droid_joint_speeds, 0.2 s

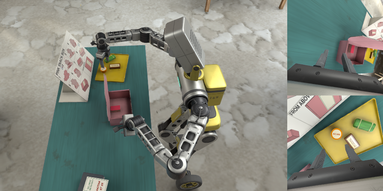R joints 80 52 -75 62 82 -94 36, 532 -418 113, 0 1 -100, -46 -89 -1, 62. L joints 85 62 -87 124 -101 58 -109, 436 141 149, 36 -42 -83, 2 -89 46, 44. Torso joints 380. Base. Camera 386 942 1422, -5 -62 -78, -100 10 -1

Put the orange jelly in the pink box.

[-0.12, -0.32, 0.00, -0.92, -0.08, 0.28, -0.43, 0.44, 0.00, 0.01, 0.00, 0.01, 0.00, 0.00, 0.00, 0.60, 0.000, 0.000, 0.000, 0.00]
